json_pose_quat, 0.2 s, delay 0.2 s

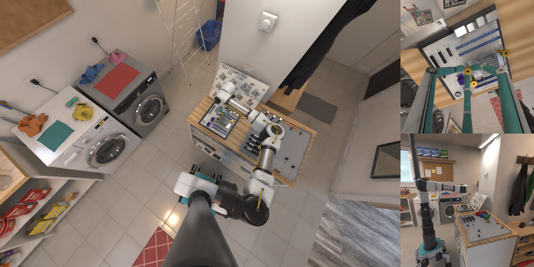R 612 59 93, -1 -2 -100, -92 -39 1, 14, tips 0 -13 199, 13 7 199, -11 6 199. Base. Camera 38 17 1063, 33 13 -93, 37 -93 0
{"arm": {"position": [0.612, 0.059, 0.093], "rotation": [0.009, 0.834, -0.551, 0.001], "gripper": 0.014, "thumb": [0.000, -0.013, 0.199], "index": [0.013, 0.007, 0.199], "middle": [-0.011, 0.006, 0.199]}, "base": [0.000, 0.000, 0.000]}

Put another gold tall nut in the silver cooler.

{"arm": {"position": [0.611, 0.059, 0.088], "gripper": 0.000, "thumb": [0.001, -0.006, 0.197], "index": [-0.002, 0.000, 0.193], "middle": [0.001, 0.002, 0.195]}}
